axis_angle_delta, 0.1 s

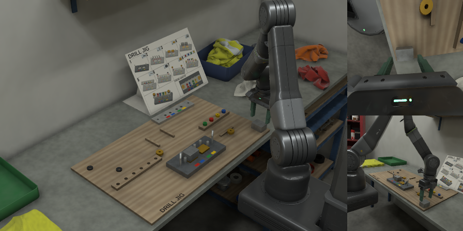R 379 -328 71, 0 0 -100, 100 -6 0, 68. Base. Camera -458 1136 1163, 56 -62 -55, -74 -68 0

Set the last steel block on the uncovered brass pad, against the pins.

position: 0.0 0.1 -2.0; rotation: 0.67 0.74 -0.06 0.1
base: 0.0 0.0 0.0
